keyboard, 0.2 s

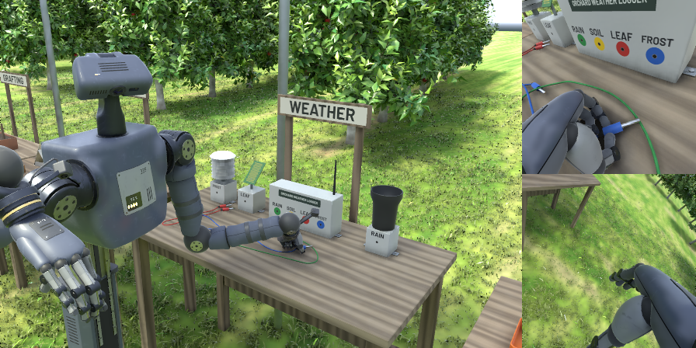R -294 408 610, 0 100 0, 89 0 -46, 96, tips 15 -12 123, 21 106 124, 4 106 125, -13 107 122, -28 104 102. L 150 812 1507, 38 91 14, 34 0 -94, 1, tips 18 -34 105, 18 -58 107, 6 -44 67, -10 -40 60, -21 -40 54. Base. Camera 807, 0 32 95, 100 0 0

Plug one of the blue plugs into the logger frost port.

L> r6 w1 x1 middle 0 0 -2 ring 0 0 -2 little 0 -1 -1
